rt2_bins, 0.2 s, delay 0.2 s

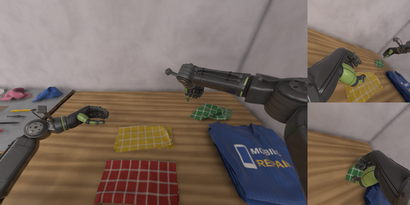R 655 -199 933, 11 -8 -99, 74 -65 14, 26, tips 15 26 125, 21 67 125, 4 68 125, -13 68 122, -27 69 110. L 497 225 929, -2 -96 -27, -99 5 -9, 34, tips 15 -22 124, 21 -71 126, 4 -71 125, -13 -72 122, -28 -74 109. Base. Head 0 36. Camera 110 1 1294, 81 0 -59, 0 -100 0

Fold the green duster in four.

0 129 119 112 136 130 103 184 128 128 128 128 128 128 128 128 128 128 128 128 128 128 128 128 128 128 128 128 128 165 128 128 128 128 128 128 128 128 128 128 128 128 128 128 128 128 128 128 128 128
